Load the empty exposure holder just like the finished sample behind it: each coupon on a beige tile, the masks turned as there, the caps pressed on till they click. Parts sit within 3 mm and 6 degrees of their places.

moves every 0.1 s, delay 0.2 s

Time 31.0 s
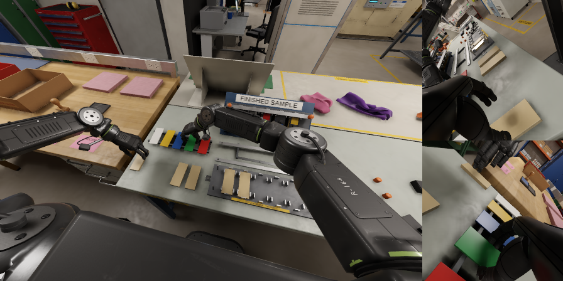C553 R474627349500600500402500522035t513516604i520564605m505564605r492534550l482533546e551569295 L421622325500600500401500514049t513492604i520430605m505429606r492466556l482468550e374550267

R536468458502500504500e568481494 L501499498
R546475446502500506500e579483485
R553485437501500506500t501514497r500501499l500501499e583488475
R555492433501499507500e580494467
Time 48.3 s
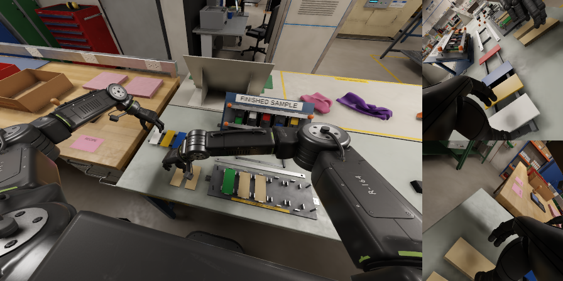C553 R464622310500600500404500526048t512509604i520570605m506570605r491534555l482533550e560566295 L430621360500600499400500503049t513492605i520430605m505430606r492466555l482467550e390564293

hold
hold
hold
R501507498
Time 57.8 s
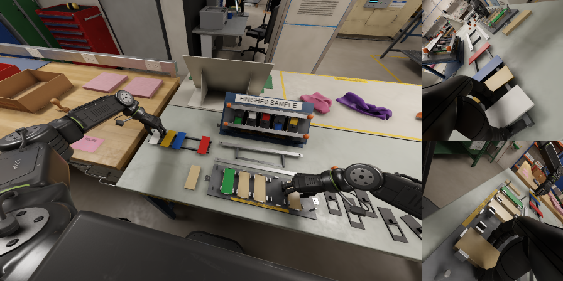C553 R572627288501600500403501523045t512510605i520568605m505568605r491535548l481535543e626555224 L431629360500600500401500513036t513486605i520437605m505436605r492466554l482467549e393568296

R540465502500513500500i500501500m500501500r501498504l501499504 L501489498t501492498i500507499m500506499r500500498l501499498
R555469508500519501500l500500503 L504478496t500495500r500500498
R562475522500524501500r500500502 L519468487500500499500t500499501i500502500r500500498l500500498
R559480536500527501500r500500502 L536464477500501498500t500501501i500500501m500500501r500500498l500500498
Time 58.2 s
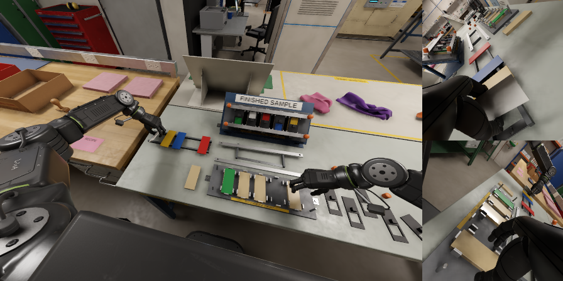C553 R579617289501600500405501531049t512508605i520570605m505570605r492533553l482533548e626551216 L431628360500600500401500513013t514471602i519447604m505444603r492466552l483467547e393567296

R547485548500527500500l500500501 L554469465500501497500t500502501r500500498
R534488554500524500500e501499531 L567478457500502496500t500502501r500499499l500499499e491493492
R520491549501519499500 L575487452500502495500t500502501i500501500m500500501r500499500l500500501e497496498
R511493539501514499500 L578493450499502495500t500505501i500495501m500497501r500499502e503502503
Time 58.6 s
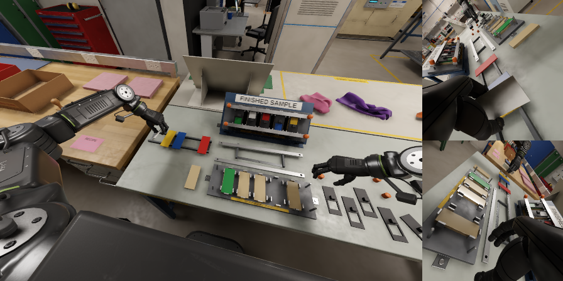C553 R597611300499600499417500556049t512508605i520570605m505570605r492533555l482533549e626551219 L443618354501600501401501514014t513473603i519447605m505445604r492466549l482466545e388564293

R505496524 L580496448499502494500t500506501r500501506l500501506e509508508
L581498447499502494500t500507500i501494500m500496500l500501505e514510513
L569498454500502495500t500504500e517511515
L546499469
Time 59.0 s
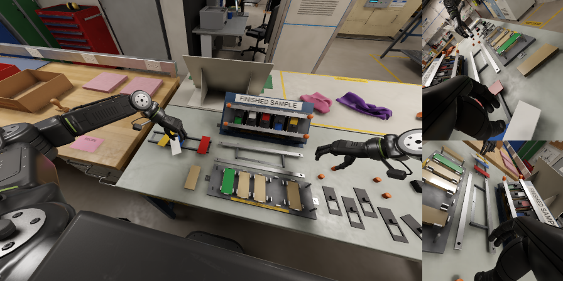C553 R601608312500600500426500568049t512508605i520570605m505570605r492533555l482533550e626550226 L467616338505600500401505516023t513478604i519443606m505442605r492466553l482467548e390564294

Li500499500
hold
hold
hold
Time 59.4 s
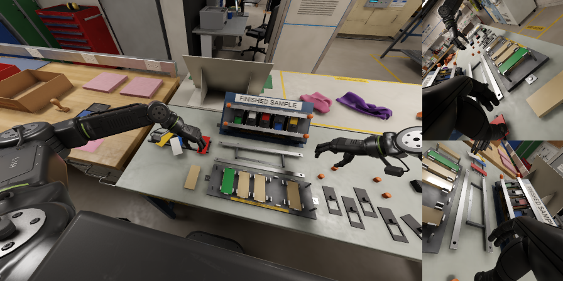C553 R601608313500600500427500568049t512508605i520570605m505570605r492533555l482533550e626550226 L481615330508600501402508517028t513481604i520440605m506440605r492467555l482467550e392566297

L493500502500496501500t500502500i500498500m500498500
L485501506500490502500t500507500i500493500m500493500
L471503513500482503500t500511500i500490500m500490500
L459504518499474504500
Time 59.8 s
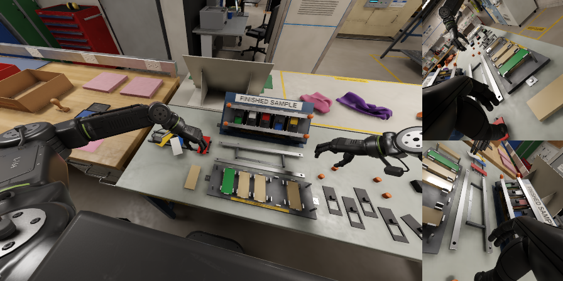C553 R601608313500600500427500568049t512508605i520570605m505570605r492533555l482533550e626550226 L482615329509600500402509517028t513481604i520440605m506440605r492467555l482467550e393566297

L451506522499469505500t500505500
L450506522499468505500
L457507519499473504500
L467506515499479503500
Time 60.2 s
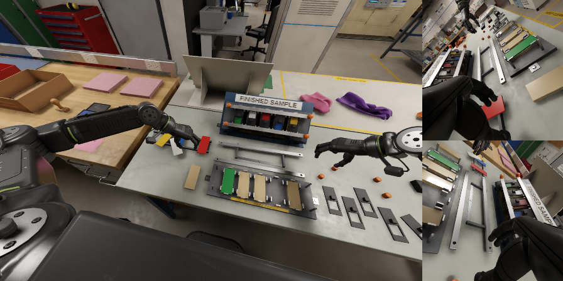C553 R601608313500600500427500568049t512508605i520570605m505570605r492533555l482533550e626550226 L469617335504600501401504488048t513491604i520430605m506430605r492467555l482467550e385562289

L480505509499487502500
hold
L496501501
hold
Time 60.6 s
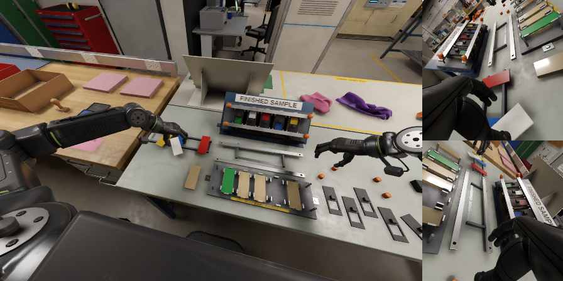C553 R601608313500600500427500568049t512508605i520570605m505570605r492533555l482533550e626550226 L459619340500600500406500466049t513492604i520430605m506430605r492467555l482467550e382561285

hold
hold
L500506498501500499500
L500513497502499498500
L499519497
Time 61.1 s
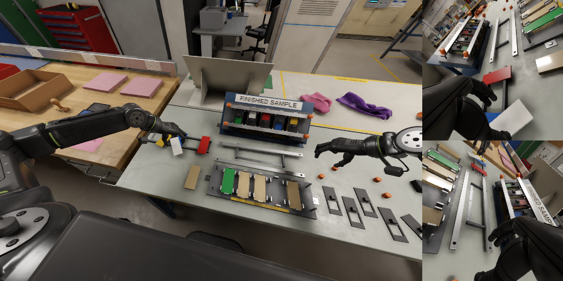C553 R601608313500600500427500568049t512508605i520570605m505570605r492533555l482533550e626550226 L458619340500600500406500465049t513492604i520430605m506430605r492467555l482467550e382561285

L499521498
L499518499
L500514499
L500508499501500500500
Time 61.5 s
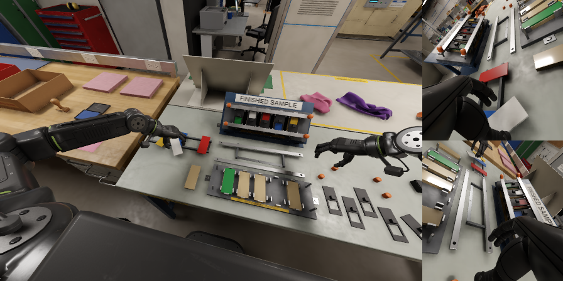C553 R601608313500600500427500568049t512508605i520570605m505570605r492533555l482533550e626550226 L458624340502600501407502465049t513492604i520430605m506430605r492467555l482467550e382562285

hold
hold
hold
hold
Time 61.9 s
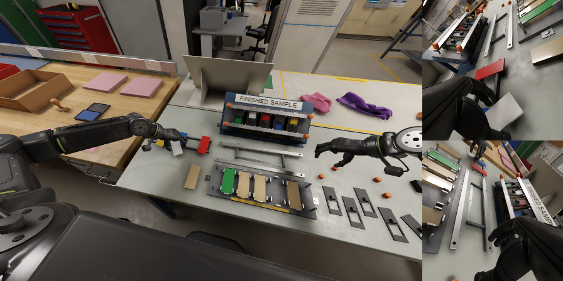C553 R601608313500600500427500568049t512508605i520570605m505570605r492533555l482533550e626550226 L458628340502600502407502464049t513492604i520430605m506430605r492467555l482467550e383563285

hold
Lt500493500i500505500m500505500
L499500500m500510500
Li500505500m500505500
Lt500496500i500505500m500505500
Lt500501500i500505500m500499500
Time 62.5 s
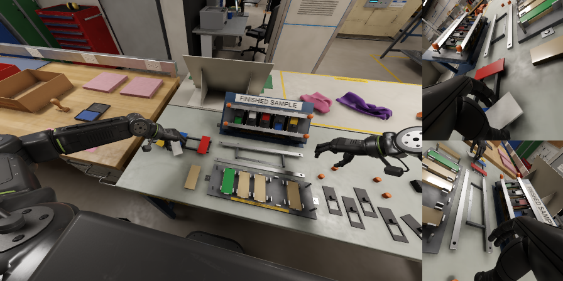C553 R601608313500600500427500568049t512508605i520570605m505570605r492533555l482533550e626550226 L458628340502600502407502464039t513486604i520434605m506436605r492467555l482467550e383563285

Lt499500500i499500500m499500500
Lt500493500i499501500m500503500l500500499
Lt501486498i499503499m500505499r500500498l501500498
Lt502484497i500506499m500507498
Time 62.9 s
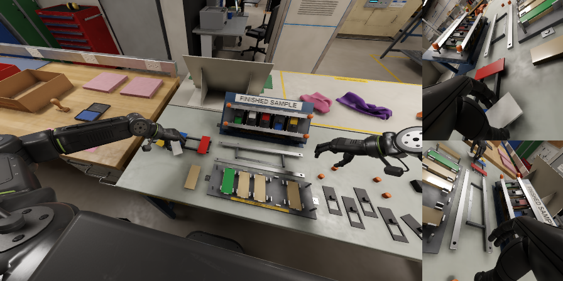C553 R601608313500600500427500568049t512508605i520570605m505570605r492533555l482533550e626550226 L458628340502600502407502465039t512487604i520436605m505436605r492467555l482467550e383563285

L500498499i500507499r500500497l501499498
L501490498t501486497i500509499m499509498l501500498
L504480496500501500500r500500498
L518471487500504499500r500500498l500500498
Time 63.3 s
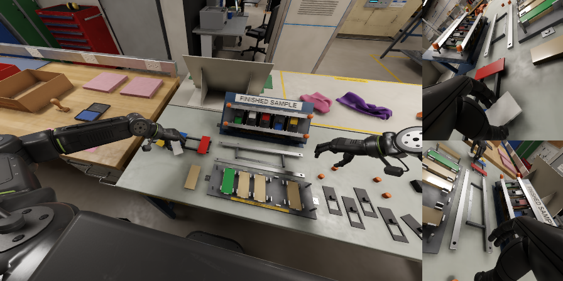C553 R601608313500600500427500568049t512508605i520570605m505570605r492533555l482533550e626550226 L458628340502600502407502464035t513484604i520436605m506436605r492467553l483467548e383563285

L536467477501509498500t501485497r500500498l500500498
L554471465501513497500e511500517
L565479458501516496500r500500498l500500498
L572488453501517495500
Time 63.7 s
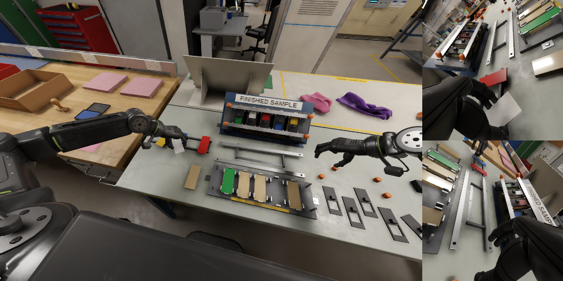C553 R601608313500600500427500568049t512508605i520570605m505570605r492533555l482533550e626550226 L465619336503600503405504470035t513485604i520437605m505437605r492467550l482467545e384562287

L574494451501518495500
L576497450501519495500t500485497m500507498r500499499l500499499
L576499450501519495500
L576500450501519494500
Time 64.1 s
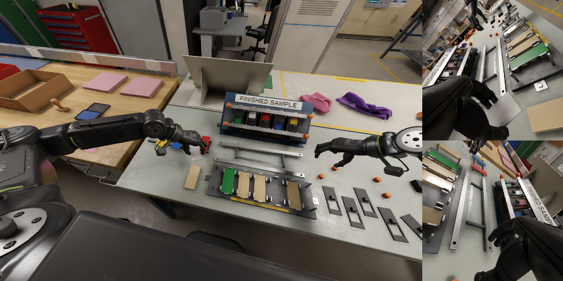C553 R601608313500600500427500568049t512508605i520570605m505570605r492533555l482533550e626550226 L484616324507600503401507485035t513485604i520437605m505437605r492467549l482467544e390565294

L575502450500518494500e562528532
L572506452500517494500i499507499r499499499l500499499e564526527
L565510456500516495500
L548516467500512496500
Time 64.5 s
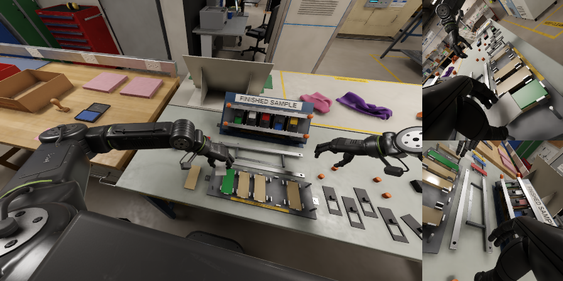C553 R601608313500600500427500568049t512508605i520570605m505570605r492533555l482533550e626550226 L512616307513599501401513508035t512485604i520437605m505437605r492466548l482466543e412576307

L531519478500508497500
L515516488t501485497r500499499
hold
hold
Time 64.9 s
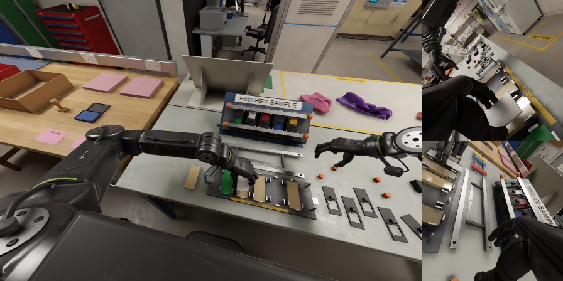C553 R601609313500600500427500568049t512508605i520570605m505570605r492533555l482533550e625550226 L527621297517599499404517521035t512485604i520437605m505437605r491465547l482465542e424583310

hold
hold
hold
hold
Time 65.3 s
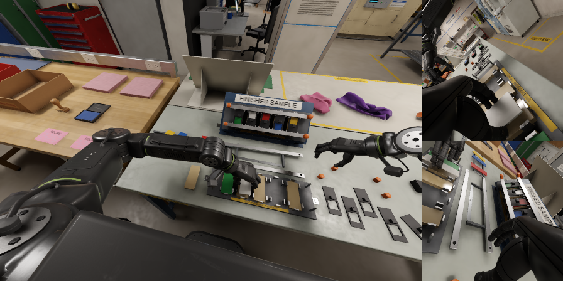C553 R601608313500600500427500568049t512508605i520570605m505570605r492533555l482533550e626550226 L528623296518598499404517521035t512485604i520437605m505437605r491464547l482465542e424583310

hold
L498500500
hold
L498500500
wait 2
L498504498501501500500
L497509497
L497510497501501499500
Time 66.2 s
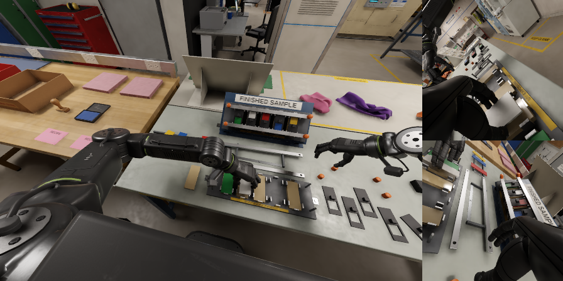C553 R601608313500600500427500568049t512508605i520570605m505570605r492533555l482533550e626550226 L528623296518598499404517522035t512485604i520437605m505437605r491464547l482465542e424584310

L498507497
L497503496
L496502495
L495502496500500501500
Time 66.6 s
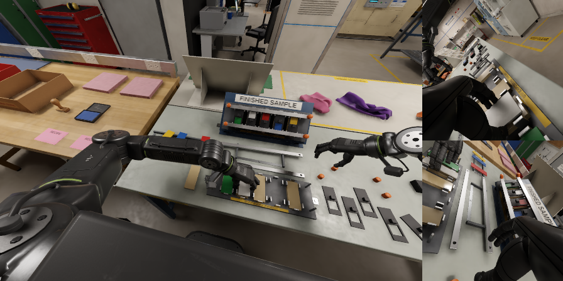C553 R601608313500600500427500568049t512508605i520570605m505570605r492533555l482533550e626550226 L527625295518598500404518523035t511484604i520437605m505437605r491464547l482465542e424585309

L494502497501500503500t505486497m500509498
L496501499501500507500
L498501499501500511500
L500502499500500513500t502486498i499509499
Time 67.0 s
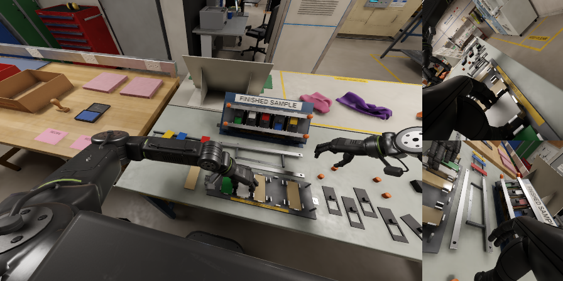C553 R601609313500600500427500568049t512508605i520570605m505570605r492533555l482533550e626550226 L526626295515599500404515523035t512484604i520436605m505436605r491464547l482465542e423585309

L501503499500500513500
hold
L500501499501500505500
hold
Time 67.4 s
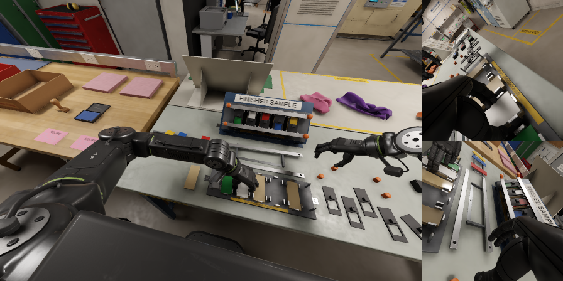C553 R601608313500600500427500568049t512508605i520570605m505570605r492533555l482533550e625550226 L526627295503600500403502523035t512484605i520436606m505436605r491464547l482465542e429583311

hold
hold
Lt502489498i499506499m500506499
Lt501496500i500502500m500502500
Lt500501500i500499500m500499500
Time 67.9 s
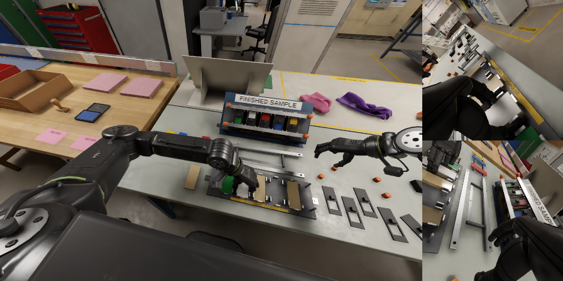C553 R601608313500600500427500568049t512508605i520570605m505570605r492533555l482533550e626550226 L526627295501600501403501523036t512485605i519436606m505436605r491464547l482465542e430583312

Lt500501500i500499500m500499500
Lt500502500i500498500m500498500
R497499499 L499498499t500502500i500498500m500498500
R489500499500499500500 L499490499t500506500i500494500m500494500r500501501l500500501
R477501498500497500500 L497481501i500495500r500502503l500501503
R457502497500495500500 L488474508i500497500m500497500r500501505l500502505
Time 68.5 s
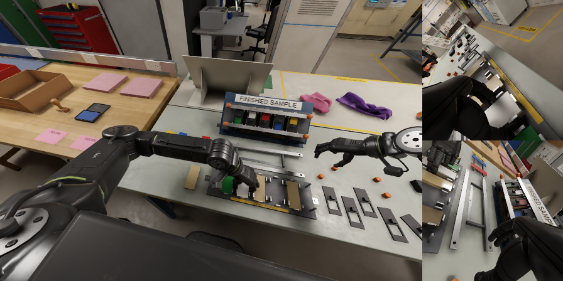C553 R600608313500600500427500568049t512508605i520570605m505570605r492533555l482533550e626550226 L526627295501600501403500523041t512487605i520433606m505433605r491464547l482465542e430582312

R439504497500492500500 L475472517499500500500l500501503
R423505496500491500500 L459475528r500500502
R413506496500489500500 L445481539r500500503l501501502
R408506495500489500500e492502543 L436488545l501501503
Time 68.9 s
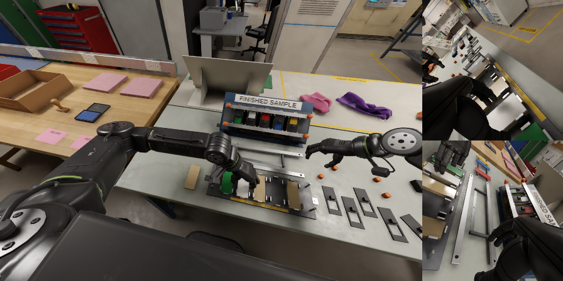C553 R587610312500600500423500564049t512508605i520570605m505570605r492533555l482533550e625551230 L522619298501600501403500523050t512492605i520429606m505429605r492466551l481467547e424577313

R406506494500488501500e487502552 L432493549500499501500
R406506494501488501500 L431496550r500500502
R407506494501488501500 L430498550l500500501
R407506494501488501500 L430498550500499500500
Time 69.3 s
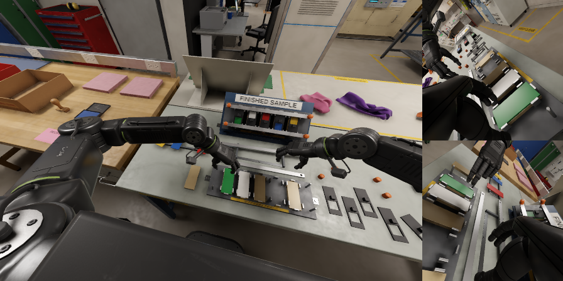C553 R559612311501600500416501554049t512508605i520570605m505570605r492533555l482533550e622552245 L503615312500600501403500523050t512492605i520429606m505429605r492466554l482468549e406570306

R407507494500488501500 L430499550e467484477
R406507494500488501500 L430499550
R406507495500489501500e443512568 L430499551
R406507495501489501500e435512564 L430500550500499501500
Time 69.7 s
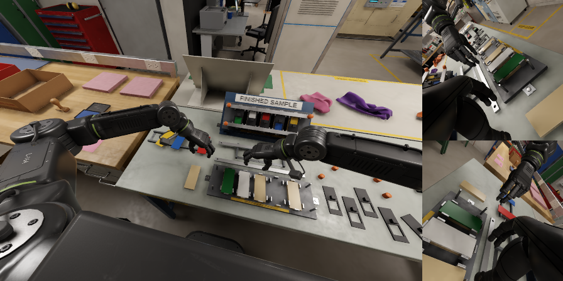C553 R530614310501600500409501542049t512508605i520570605m505570605r492533555l482533550e611555266 L482615328501600500402500522050t512492605i520429606m505429605r492466555l482468550e394565298

R407507494501489501500 L431502549
R411509494501489501500 L435504546
R418511495501490501500 L442507542
R435513496501492501500 L455511532
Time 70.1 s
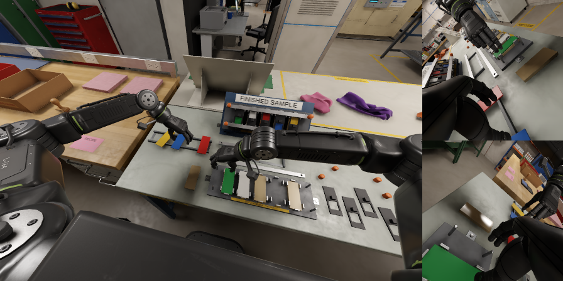C553 R501617308501600500405501531049t512508605i520570605m505570605r492533555l482533550e591559285 L460615344501600500402501521050t512492605i520429606m505429605r492466555l482468550e391563295

R454513497501494501500 L470513522
R475510497 L484511511
R489505498
hold
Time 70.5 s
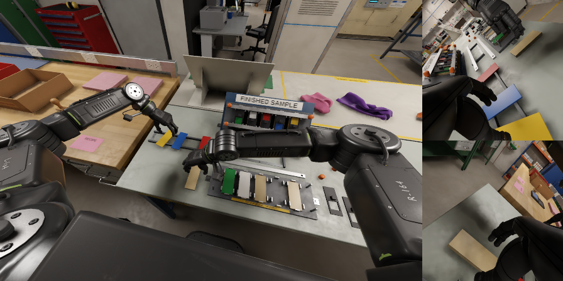C553 R482620307500600500403500523049t512508605i520570605m505570605r492533555l482533550e578563291 L447618354501600500402501521050t512492605i520429606m505429605r492466555l482468550e393564296

R499500499500500500500
hold
hold
L501499499500499500500
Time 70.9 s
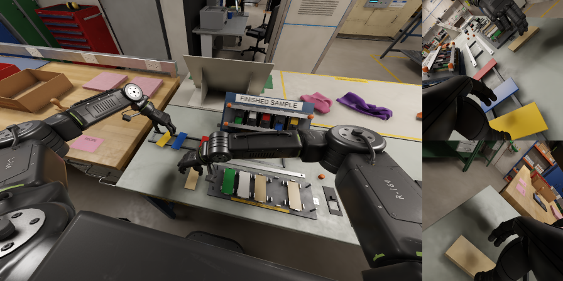C553 R479622307500600500402500521049t512508605i520570605m505570605r492533555l482533550e574564292 L445620355500600500402500521050t512492605i520429606m505429605r492466555l482468550e393565296

hold
R502500499
hold
R502500499
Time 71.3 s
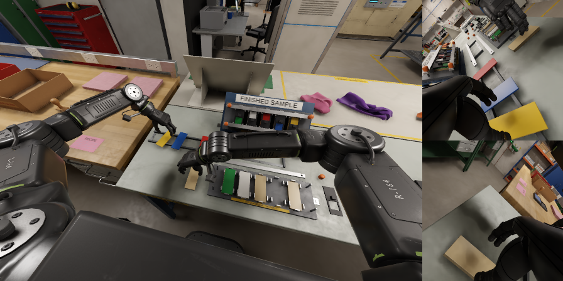C553 R479622307500600500402500521049t512508605i520570605m505570605r492533555l482533550e574564292 L445620355500600500402500520050t512492605i520429606m505429605r492466555l482468550e393565296

hold
hold
R501506498
R501512498500501500500
R501519498e498508499
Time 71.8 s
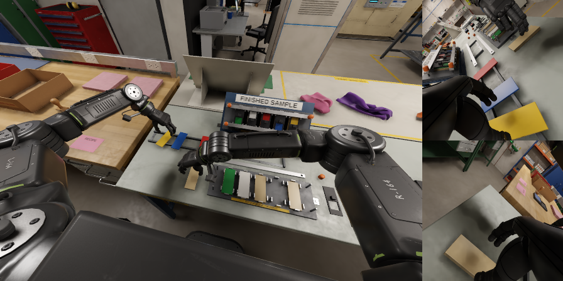C553 R479622307500600500402500521049t512508605i520570605m505570605r492533555l482533550e574565292 L445620355500600500402500520050t512492605i520429606m505429605r492466555l482468550e393565296

R501520498
R501518498
R501514498
hold
